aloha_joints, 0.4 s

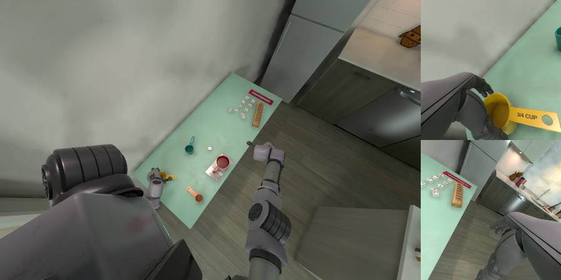R joints 48 -23 17 139 35 -141, 617 89 207, 0 0 -100, 100 0 0, 96, tips 15 -12 123, 26 105 124, 5 106 125, -16 106 122, -40 102 103. L joints -46 1 79 -52 -48 133, 14 374 58, 0 0 -100, 2 -100 0, 80, tips 15 3 125, 24 -89 125, 5 -95 125, -11 -40 66, -27 -37 59. Torso joints 790. Base. Camera 195 48 1030, 24 33 -92, 81 -59 0
[-0.795, 0.020, 1.375, -0.908, -0.846, 2.316, 0.83, 0.015, 0.003, 0.125, 0.024, -0.089, 0.125, 0.005, -0.095, 0.125, -0.011, -0.040, 0.066, -0.027, -0.037, 0.059, 0.833, -0.393, 0.291, 2.432, 0.616, -2.453, 1.00, 0.015, -0.012, 0.123, 0.026, 0.105, 0.124, 0.005, 0.106, 0.125, -0.016, 0.106, 0.122, -0.040, 0.102, 0.103, 0.790, 0.000, 0.000, 0.000]

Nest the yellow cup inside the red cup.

[-0.795, 0.020, 1.375, -0.908, -0.846, 2.316, 0.76, 0.015, 0.003, 0.124, 0.024, -0.086, 0.125, 0.005, -0.086, 0.125, -0.011, -0.040, 0.065, -0.027, -0.038, 0.059, 0.833, -0.393, 0.290, 2.432, 0.616, -2.453, 1.00, 0.015, -0.012, 0.123, 0.026, 0.105, 0.124, 0.005, 0.106, 0.125, -0.016, 0.106, 0.122, -0.040, 0.102, 0.103, 0.790, 0.000, 0.000, 0.000]
